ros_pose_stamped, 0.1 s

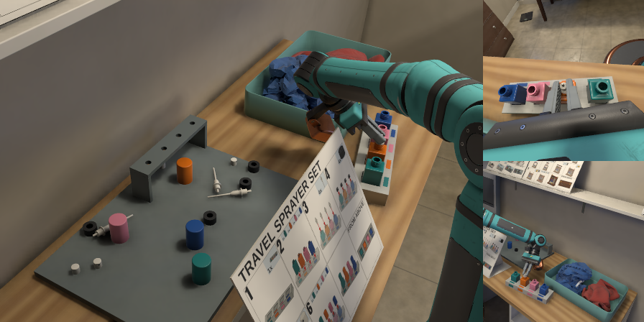R 446 -387 116, -65 -40 -65, -53 85 0, 12. Base. Camera 78 595 824, 48 -61 -63, -75 -65 5
pose: {position: {x: 0.4464, y: -0.3869, z: 0.1158}, orientation: {x: 0.251, y: -0.872, z: 0.115, w: 0.405}}
gripper: {position: 0.0118}
base: {forward: 0.0000, left: 0.0000, turn_left: 0.000}

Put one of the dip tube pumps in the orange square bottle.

pose: {position: {x: 0.4465, y: -0.3872, z: 0.1165}, orientation: {x: 0.248, y: -0.873, z: 0.112, w: 0.406}}
gripper: {position: 0.0248}
base: {forward: 0.0001, left: 0.0000, turn_left: 0.000}
